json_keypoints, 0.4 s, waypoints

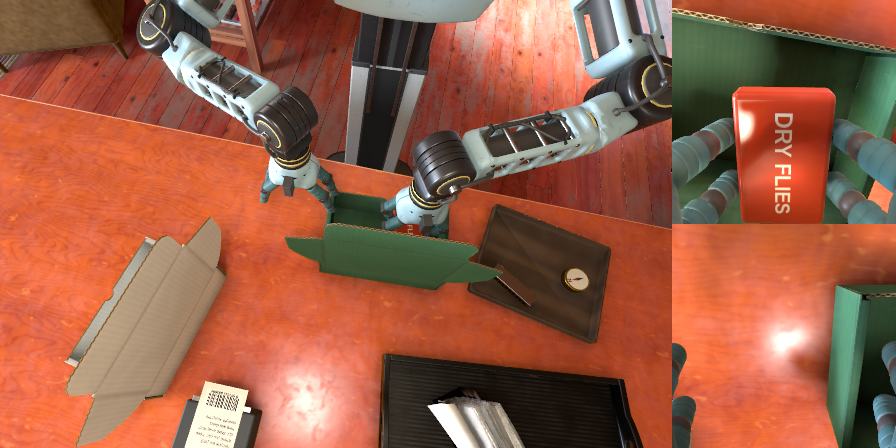R 435 -150 125, 1 0 -100, 0 100 0, 112, tips 19 -66 131, 19 66 131, -19 66 131, -19 -66 131. L 464 70 118, -1 1 -100, -15 99 1, 50, tips 19 32 131, 19 -33 131, -19 -34 131, -19 32 131. Base. Camera 743 -41 744, -39 -4 -92, -15 99 2
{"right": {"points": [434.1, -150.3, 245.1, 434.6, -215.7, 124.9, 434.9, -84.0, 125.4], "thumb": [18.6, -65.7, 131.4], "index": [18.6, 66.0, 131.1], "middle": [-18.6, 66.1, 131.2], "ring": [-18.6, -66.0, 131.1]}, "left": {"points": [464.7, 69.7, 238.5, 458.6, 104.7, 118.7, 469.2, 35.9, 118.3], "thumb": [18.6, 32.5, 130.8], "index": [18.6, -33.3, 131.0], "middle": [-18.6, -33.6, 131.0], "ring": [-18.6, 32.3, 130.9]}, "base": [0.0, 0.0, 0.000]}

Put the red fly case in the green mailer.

{"right": {"points": [434.0, -149.7, 245.2, 434.5, -215.0, 125.0, 434.8, -83.3, 125.5], "thumb": [18.6, -66.0, 131.4], "index": [18.6, 66.2, 131.2], "middle": [-18.6, 66.3, 131.3], "ring": [-18.6, -66.2, 131.2]}, "left": {"points": [466.6, 41.1, 162.0, 466.9, 68.5, 42.0, 466.7, 13.7, 42.1], "thumb": [18.6, 21.0, 128.8], "index": [18.6, -14.9, 127.5], "middle": [-18.6, -16.5, 128.0], "ring": [-18.6, 15.2, 127.6]}, "base": [-0.4, -0.4, 0.000]}
